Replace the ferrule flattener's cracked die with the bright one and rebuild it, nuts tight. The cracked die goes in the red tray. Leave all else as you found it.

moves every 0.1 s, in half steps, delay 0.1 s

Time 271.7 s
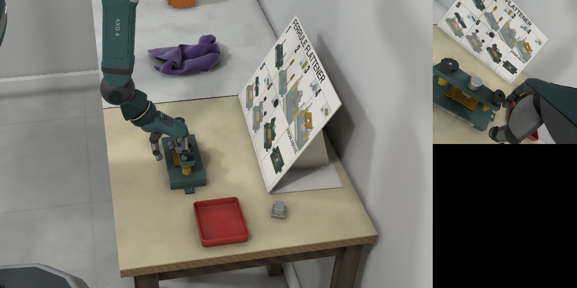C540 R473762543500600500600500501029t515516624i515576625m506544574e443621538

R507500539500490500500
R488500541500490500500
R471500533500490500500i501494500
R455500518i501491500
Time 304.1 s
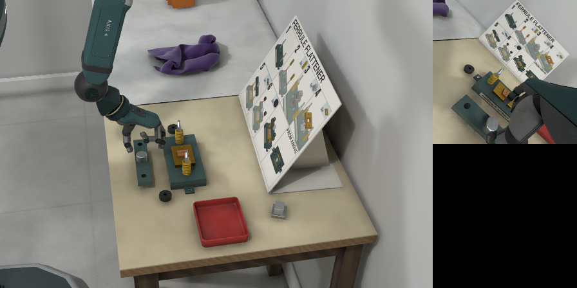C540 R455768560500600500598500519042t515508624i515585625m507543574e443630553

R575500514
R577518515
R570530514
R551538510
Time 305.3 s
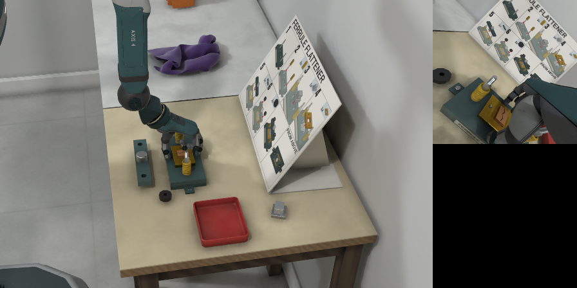C540 R477778564500600500598500519041t515508624i515585625m507543574e444637553

R499504499t500504500
R499502499
Rt500504500i500495500
Ri500495500
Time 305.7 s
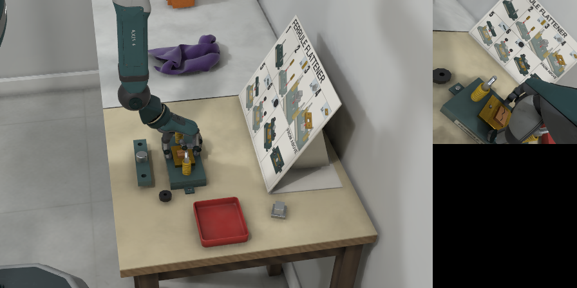C540 R477778564500600500598500519037t515510624i515581625m507543574e444637553

Rt500504500i500495500
Rt500504500i501500500
Rt500504500i500501500
Rt500505500
Rt500505500
hold
Ri500496500
Rt501511499i501488499m500500498
Rt501519497i502481497m500500497
Rt502522496i503480496m500500497
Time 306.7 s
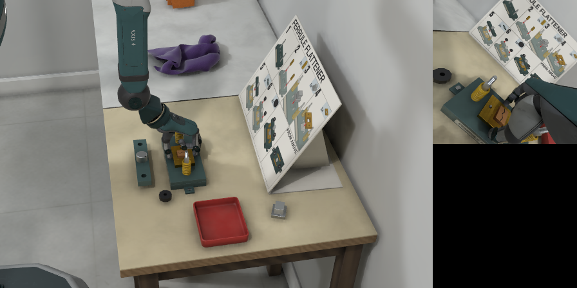C540 R477778564500600500598500519031t515514624i515578625m507543573e444637553

Rt502523496i503479496m500500497
Ri502479496m500500497
Rm500500497
R499498501m500500497
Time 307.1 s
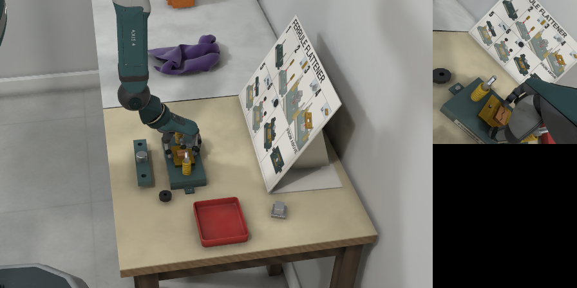C540 R477778564500600500598500519030t515515624i515577625m507543569e444637553

R499492499
R499486499m500500497
R500478500
R503468500
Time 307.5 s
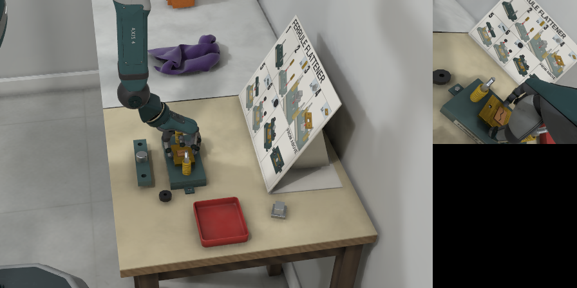C540 R477776564500600500598500519029t515516624i515577625m507543565e444636553

R510462501m500501498
R533466506
R555478511
R570496514
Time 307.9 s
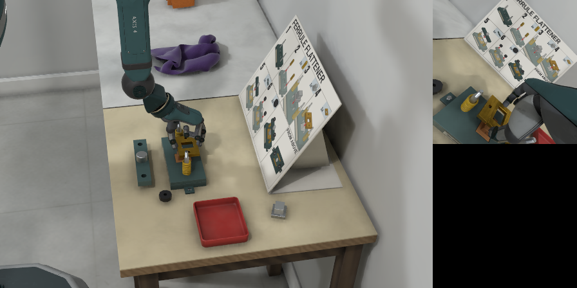C540 R480770564500600500598500519030t515516625i515577625m507544563e443630553

R573514514
R573532514
R570546514
R551552510
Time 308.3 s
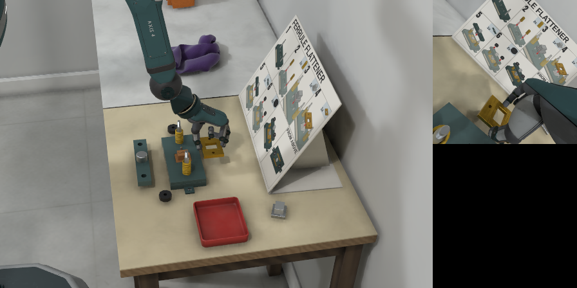C540 R497774567500600500598500519030t515516625i515577625m507544563e444635553

R530548506
R511536503
R503524500
R500512500
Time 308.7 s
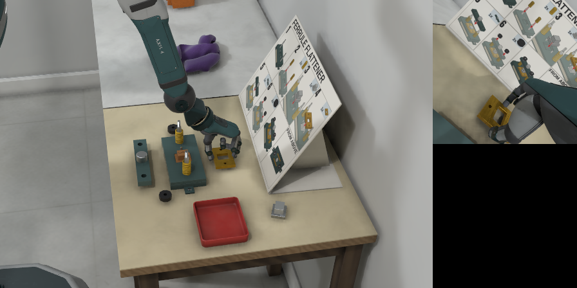C540 R503783569500600500598500519030t515516625i515577625m507544563e444648554

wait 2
Rt500511498i501489498
Rt501500500i500500501
Rt500498500i500502500
Rt500496500i500504500
Rt500494500i500506500m500499503
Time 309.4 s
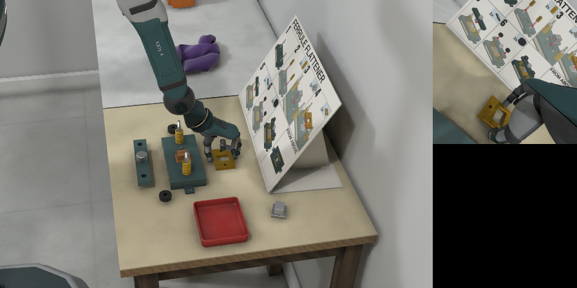C540 R503784569500600500598500519033t515514625i515579626m507544563e444649554

R500498500t500494500i500507500m500500506
R500484500t500495500i501506500m500500506
R499468499t500499500i501502500m500500506
R484454496t500501500i500499500m500500505
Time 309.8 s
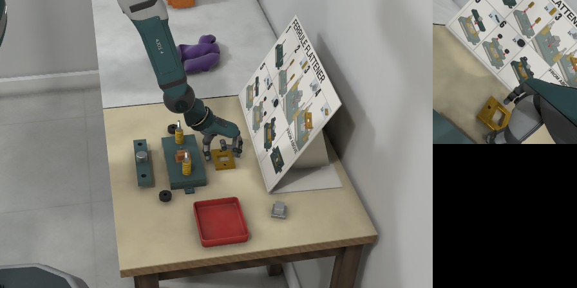C540 R503782569500600500598500519042t515508625i515586626m507544569e444648554

R469448492m500500504
R452448490
R440458487
R437472488
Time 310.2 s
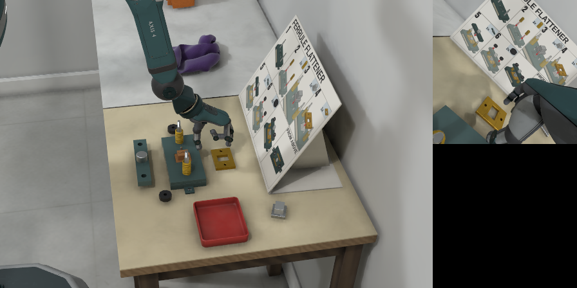C540 R495771567501600500598499519041t515509624i515585626m507544574e444636553

R437488488
R437506488
R440518487
R457528490
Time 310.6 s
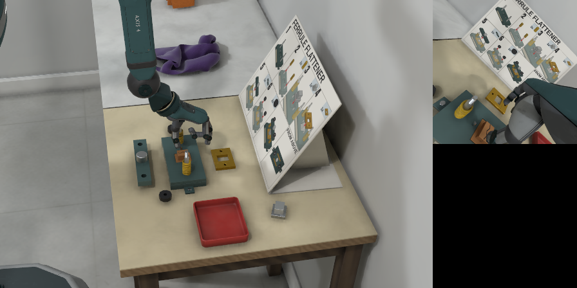C540 R482770564501600500598499519040t515509624i515585626m507544574e443630553

R477534495
R491534497
R497526500
R500514500
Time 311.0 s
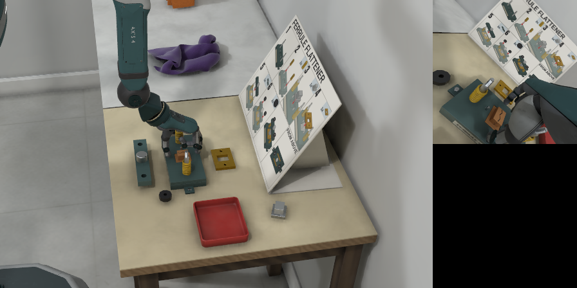C540 R477777563500600500598500519040t515509624i515585626m507544574e444635553

hold
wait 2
Rt500504500i500496500
hold
Rt500504500i500496500
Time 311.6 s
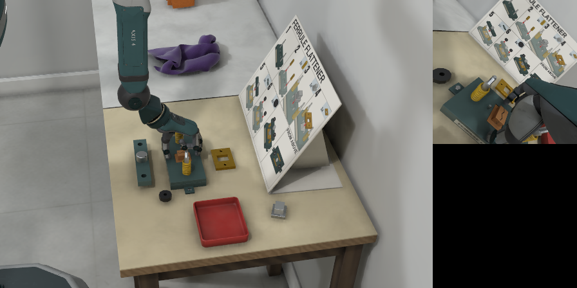C540 R477778564500600500598500519039t515510625i515584626m507544574e444637553

Rt500503500i500495500
Rt500503500i500495500
Rt500503500i500495500
Rt500504500i500494500
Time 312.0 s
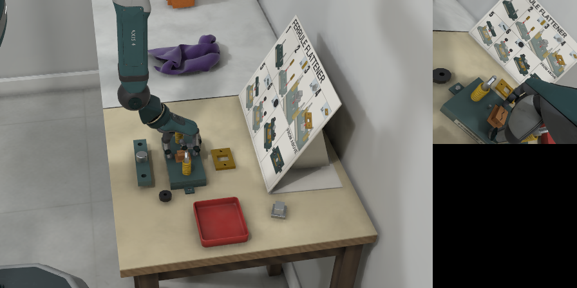C540 R477778564500600500598500519032t515514625i515578626m507544574e444637553

Rt500504500i500494500
Rt500504500i500494500
Rt500504500i500494500
Rt500505500i500494500
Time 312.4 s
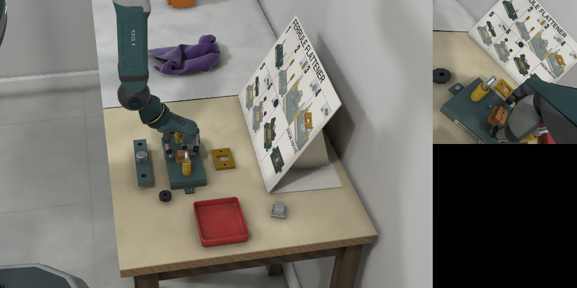C540 R477778564500600500598500519024t515519625i515571626m507544574e444637553

Rt500505500i500493500
Rt500505500i500493500
Rt500505500i500498500
Rt500505500i500499499
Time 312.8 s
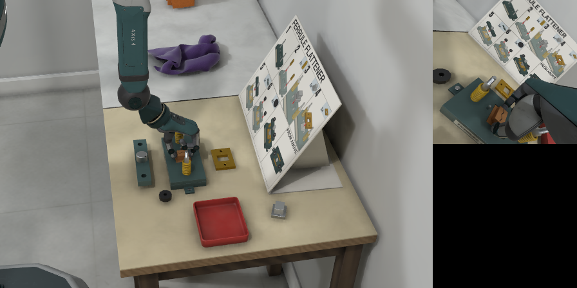C540 R477777564500600500598500519016t515524625i515566626m507544574e444637553

Rt500504499i501492498
Rt501510498i503484496m500500498
Rt502516495i504478493m500500497
Rt502518495i504478493m500500497
Rm500500497
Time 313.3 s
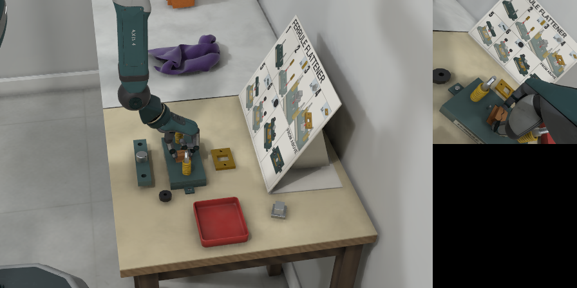C540 R477778563500600500598500519013t516527624i516564626m507544572e444637553

Rt501517495m500500497
Rm500500497
Rm500500497
R497498500
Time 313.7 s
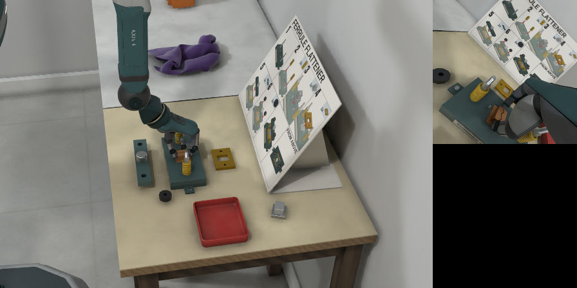C540 R477778563500600500598500519012t516527624i517564626m507544568e444637553

R497492500m500500497
R497482500
R497474500m500500497
R501468501
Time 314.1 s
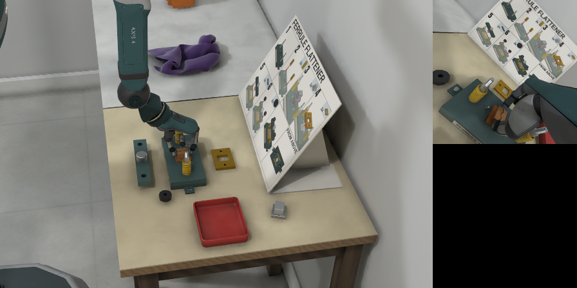C540 R477775563501600500598500519012t516527624i517564626m507544565e444635553

R511464503
R533466501500502500500
R555472494501504501500t502519495i501480493m500501499
R567482478500508500500
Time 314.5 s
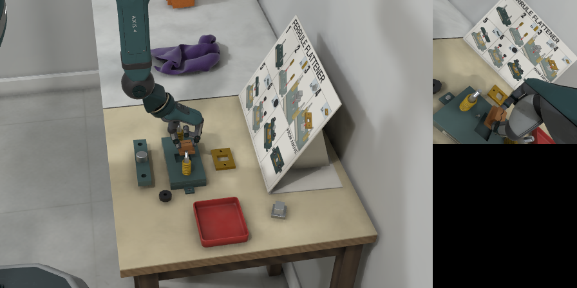C540 R481769563500600500598500518013t515526624i517563626m507544563e443629553

R570490456500512500500
R562494432500516500500
R549496414500520500500
R534498403500520500500
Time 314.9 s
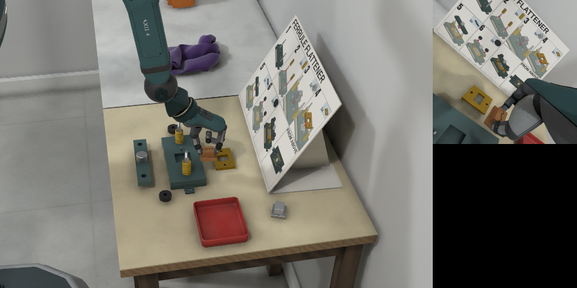C540 R495767553500600500600500508013t516526624i515563626m507545562e444629546

R526498400499520499500
R517498398499520499500
R510498396500520500500
R506500401500520500500
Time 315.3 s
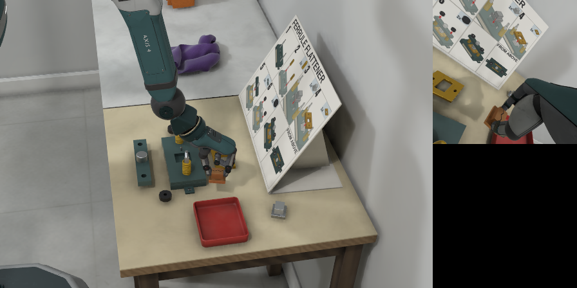C540 R500767532500600500600500493013t516526624i515563626m507545562e445630533

R506506409500518500500
R502514428499514499500
R499524452499508499500
R498522473500504500500
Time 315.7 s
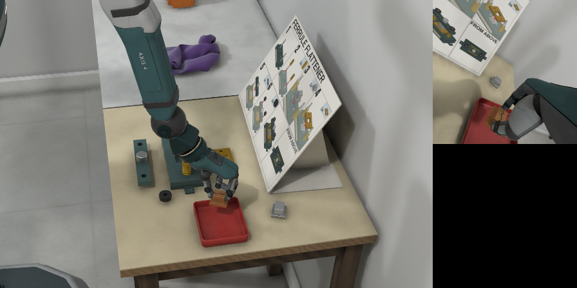C540 R501769515500600500598500482013t516526624i515563626m507545562e444632523

R500510489500502500500
hold
hold
hold
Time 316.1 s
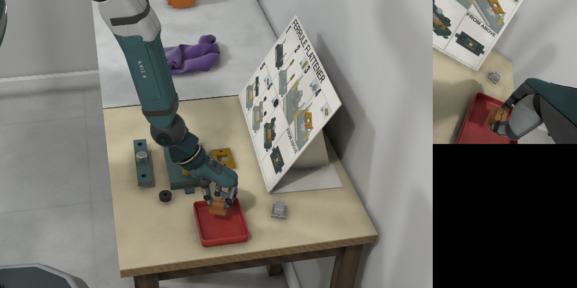C540 R501772513500600500598500480013t516526624i515563626m507545562e444636521

R501514499
R499530499
R499536499
R500532500
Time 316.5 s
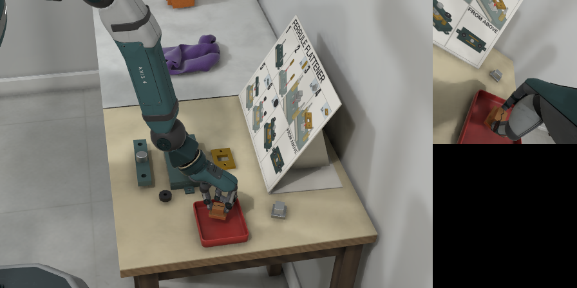C540 R500776513500600500598500480013t516526624i515563626m507545562e444639520

R500524500
R500514500
R500506500
R500502500
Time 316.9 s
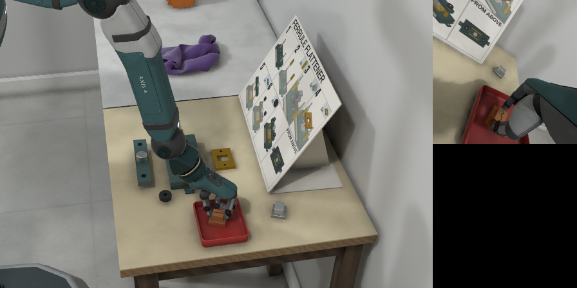C540 R501781513500600500598500480013t516525624i515562626m507545562e444644520

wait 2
Rt501510498i502490497
R500500500t500499500i500499500
Rt500498500i500502500
R500500500t500496500i500504500
Rt500491500i500513499m500500502
R500496500t500490500i500513499m500499507
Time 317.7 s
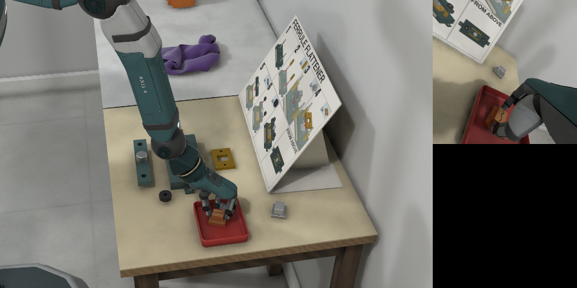C540 R501781513500600500598500480019t516522625i515566626m507545562e444644520

R500482500t500497500i500508500m500499508
R501468501i500502500m499499507
R511464503m499500505
R526468505t499502500i500499500m500500504
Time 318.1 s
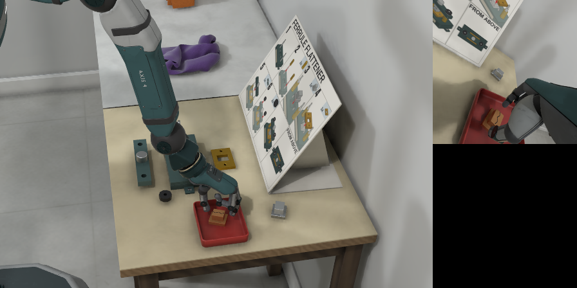C540 R501776513500600500598500480029t516517625i515577626m506543571e444641521

R547480511503500500500
R570490517504500498500m500500501
R585502520504500498500
R593508522504500498500
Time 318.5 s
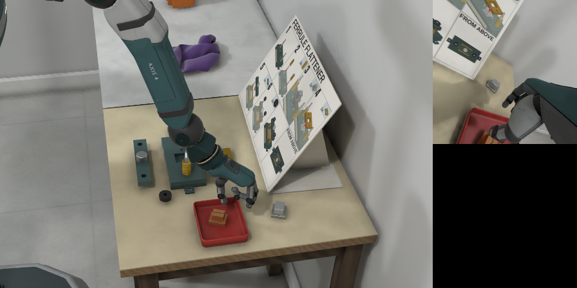C540 R513772516501600502598500480027t515518625i515576626m506544574e444640523

R588508520504500498500
R581508519504502498500
R567508517504502498500
R551506513
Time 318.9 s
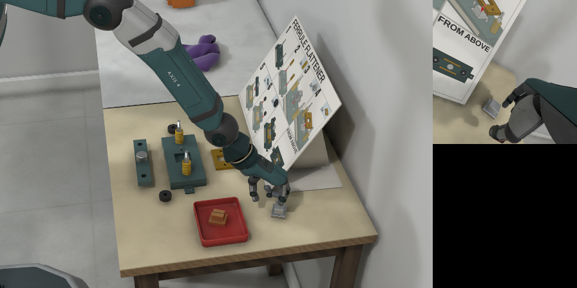C540 R531774520500600506598501480027t515518625i515576626m506544574e444654526

R528502508
hold
hold
hold
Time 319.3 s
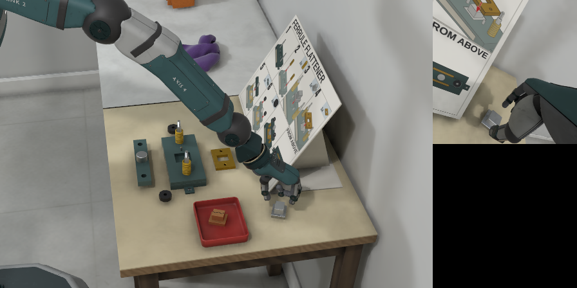C540 R536775521501600506598500480027t515518625i515576626m506544574e443662527

R501506501494492500500
R503514500489484500500
R503522500490486502500
R500526500494492500500
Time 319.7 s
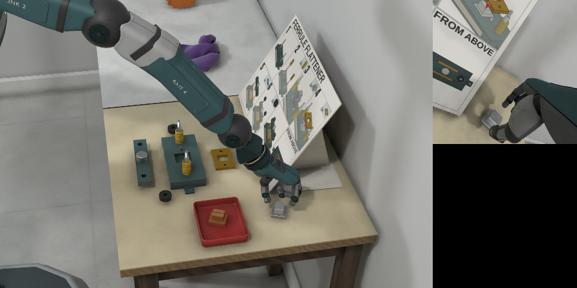C540 R536777521500600501599500487027t515518625i515576626m506544574e442664528

R499524501
R500518500
R500510500
hold
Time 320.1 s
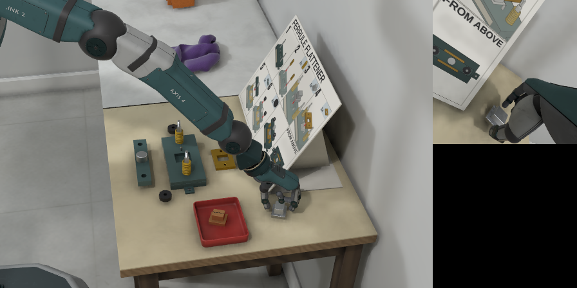C540 R536781521500600500599500489027t515518625i515576626m506544574e440672528

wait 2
Rt500505500i500494500
hold
Rt500506500i500494500
Rt500505500i500494500
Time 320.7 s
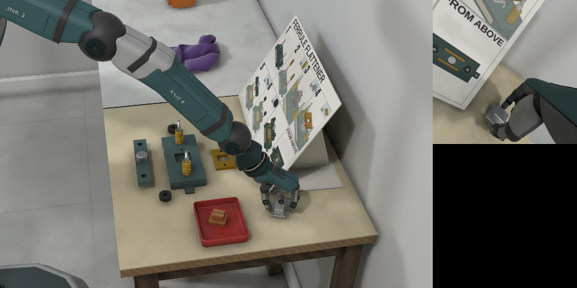C540 R536782521500600500599500489020t515522625i515571626m506543574e440672528

Rt500505500i500494500
Rt500505500i500494500
Rt500506500i500494500
Rt500505500i500493500
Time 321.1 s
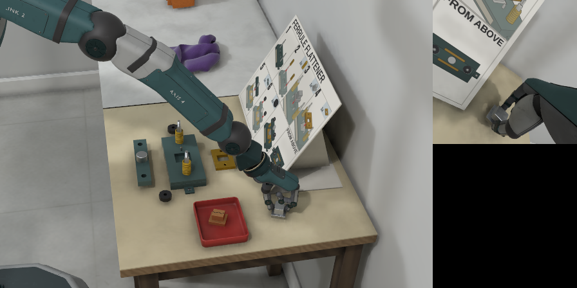C540 R536782521500600500599500489011t515528625i515565626m506543574e440672528

Ri500498499
Rt500505498i501494498
Rt501509497i502490497m500500497
Rt501511496i502487496
Rt501511497m500500497
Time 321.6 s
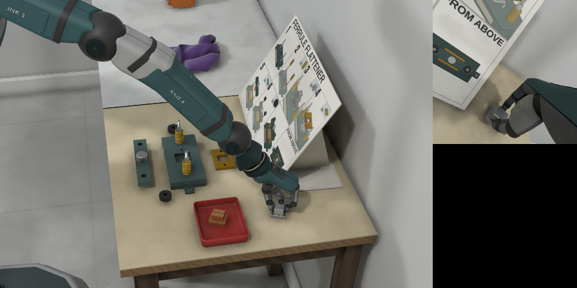C540 R536782521500600500599500489008t515530625i515563626m506544573e440672528

Rm500500497
Rm500500497
Ri502489497m500500497
hold
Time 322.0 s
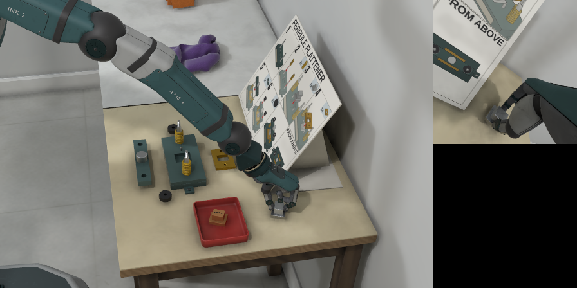C540 R536782521500600500599500489008t515530624i515562626m506544569e440673528

R500492500m500500497
R500482500
R493476496500502500500
R478478488m500500497
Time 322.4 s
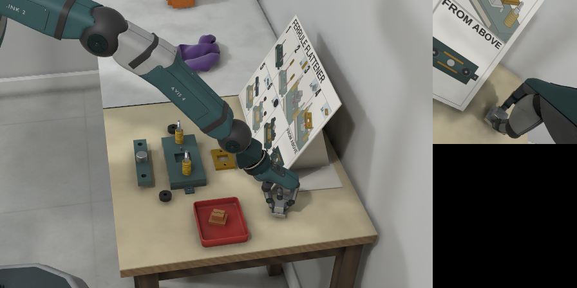C540 R536779521501600500599499489008t515530624i516562626m506544566e441670528

R470488485500504500500
R470506485
R478518488
R490520493
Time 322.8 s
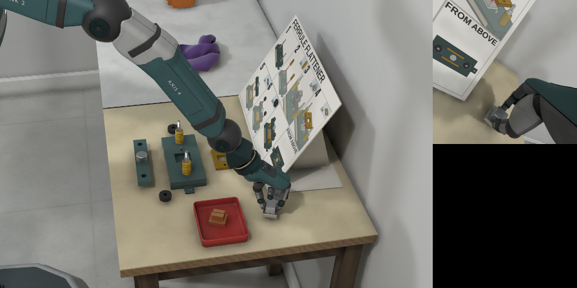C540 R531778518501600500599499487008t515530624i516562626m506544563e443660526

R496516499
hold
hold
hold
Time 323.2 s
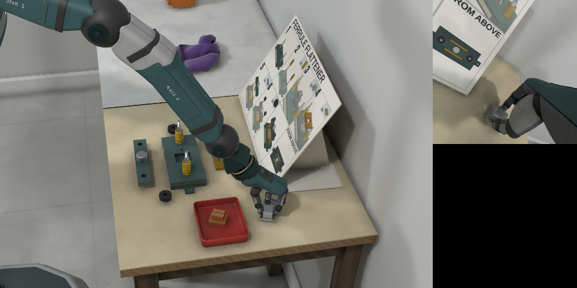C540 R530782518500600500599499487008t515530624i516562626m506544563e443663526

R500500497508512500500
R500500497516522498500
R498498496518526495500
R498498496518526495500
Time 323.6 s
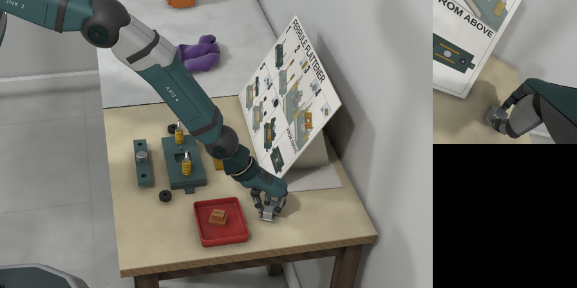C540 R530782518502600507597500476008t515530624i516562626m506544563e442663526

R498500496518526495500
R497500497518526492500
R497500497517524491500
R497500497517524491500
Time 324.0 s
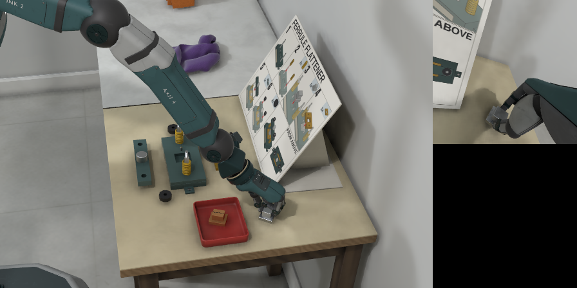C540 R530782517508598518592500460008t515530624i516562626m506544563e443662525

R497500497518524490500
R497500497518524490500
R494502497519524488500t503511497m500501499
R494502497517522488500
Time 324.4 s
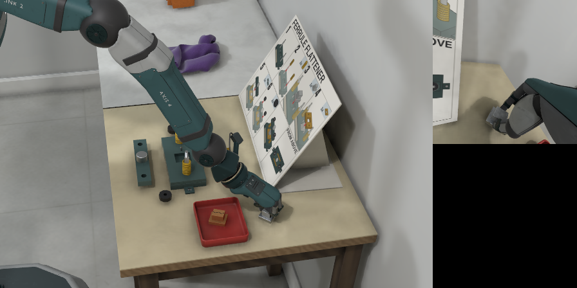C540 R530781517521593530582500443008t515530624i516562626m506544563e443662524

R496502499511514491500
hold
R500500500500500500500
hold
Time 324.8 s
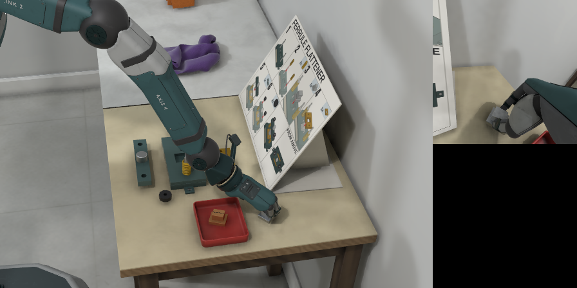C540 R529782517528590534577500436009t516530624i516562626m506545562e442662523

Rt501508498i500492498
Rt500503499i500497499
Rt500499500i500501500
R500498500t500497500i500503500
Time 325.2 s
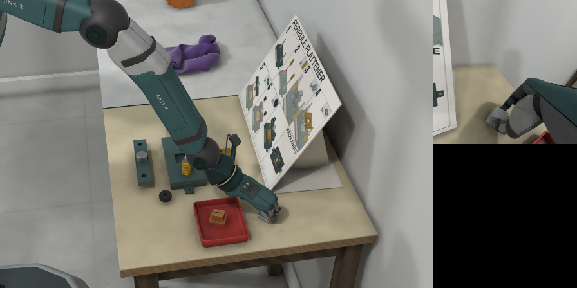C540 R529781517528590534577500436009t516529624i515562626m506545562e442662523

Rt500495500i500505500
Rt500487500i500514500m500499505
R500498500t500490500i500511500m500499504
R500486500t500494500m500498508
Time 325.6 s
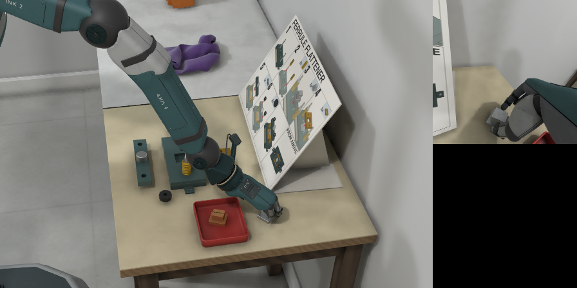C540 R529781517528590534577500436023t515520625i515573626m506544565e442662523

R500474503499498501500t500499500m500499507
R502474504490488507500m500500506
R504484504483478512500m500501504
R506492506479474513500
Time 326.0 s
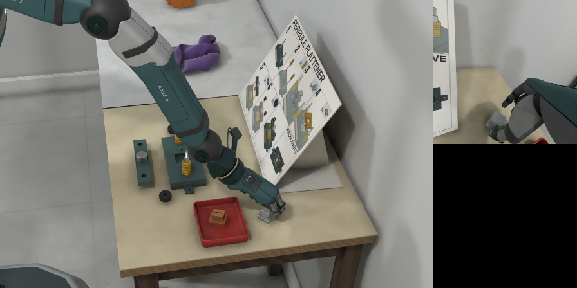C540 R529777517523592531581500441028t515517624i515576626m506543573e443657524

R506496506479474513500
R504498504481472512500
R503498503479472510500
R502500504479472508500
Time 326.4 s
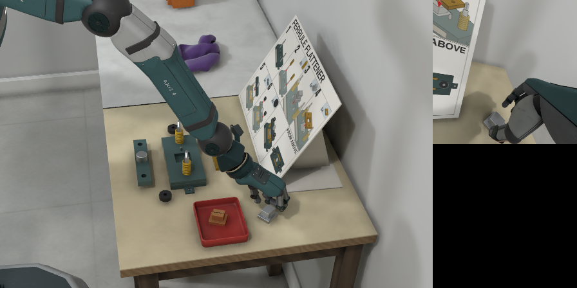C540 R530776518509598520591500458028t515517624i515576626m506544574e444656524

R502500504480472506500
R502500504480472506500
R502498504479472505500
R502498504480470503500
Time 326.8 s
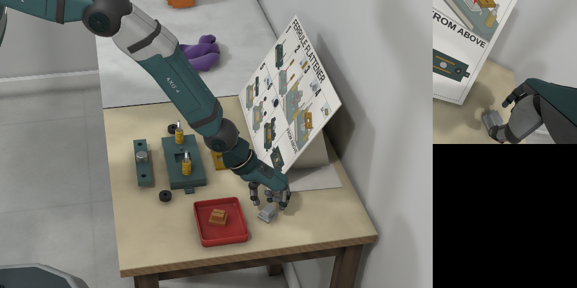C540 R530776518502600506598499478028t515517624i515576626m506544574e444657525

R500500506479470502500
R500500506479472502500
R499500504480472501500
R500500503479472499500
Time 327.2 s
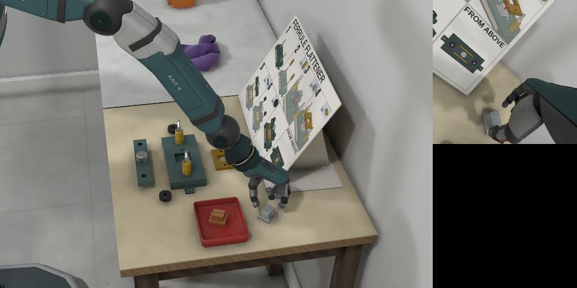C540 R530776518500600490600500500028t515517624i515576626m506544574e444657527

R499500504479472499500
R497502506479472496500
R499500504477472495500
R497502503477472495500
